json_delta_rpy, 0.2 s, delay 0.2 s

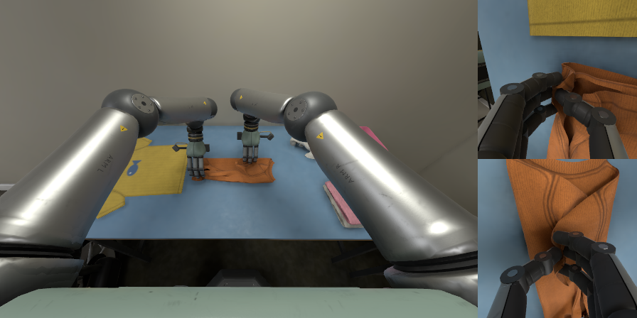R 619 -48 48, -27 1 -96, -96 0 27, 0, tips 0 -3 142, 23 4 144, 0 14 148, -23 3 144. L 543 177 37, -52 0 -85, 85 0 -52, 0, tips 0 6 143, 23 -3 144, 0 -12 148, -23 -3 144. Base. Head 0 49. Camera 135 1 602, 66 0 -75, 0 -100 0

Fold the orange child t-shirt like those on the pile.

{"right": {"position": {"x": -0.3, "y": -0.3, "z": 0.5}}, "left": {"position": {"x": -0.1, "y": 0.1, "z": 0.4}}}
